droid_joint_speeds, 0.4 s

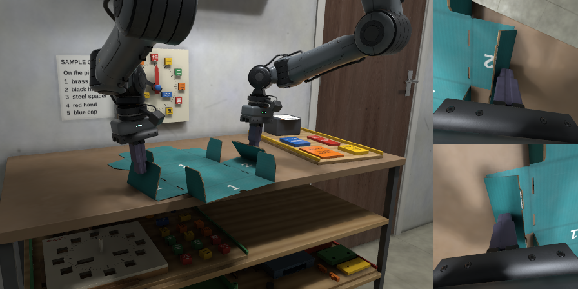R joints -17 4 -3 94 -35 -74 34, 298 -182 64, -1 10 -99, -7 99 10, 0. L joints -19 10 -4 96 -43 -70 52, 275 200 64, 0 -10 -99, -7 99 -10, 0. Torso joints 672. Base. Camera -490 515 314, 79 -56 -23, -57 -82 1

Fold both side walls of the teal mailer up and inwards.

[0.16, 0.27, -0.66, -0.20, 0.54, 0.08, 0.17, 0.99, 0.18, 0.23, -0.63, -0.19, 0.61, 0.03, 0.04, 1.00, 0.000, 0.000, 0.000, 0.000]
